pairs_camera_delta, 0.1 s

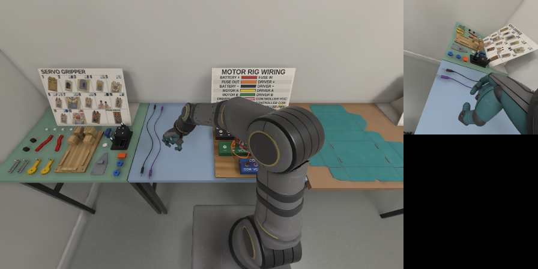R -118 58 672, 3 79 62, -86 -30 42, 12, tips 14 22 91, 14 57 92, 5 37 62. Base. Head 0 52. Camera 701, 0 -62 -79

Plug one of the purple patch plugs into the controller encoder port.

position x=-78 y=+32 z=+11 rotation rx=-11.0 ry=-17.2 rz=-7.5 grip=-1 thumb thumb_x=+0 thumb_y=-1 thumb_z=+0 index index_x=+0 index_y=+0 index_z=+0 middle middle_x=+0 middle_y=+0 middle_z=+0
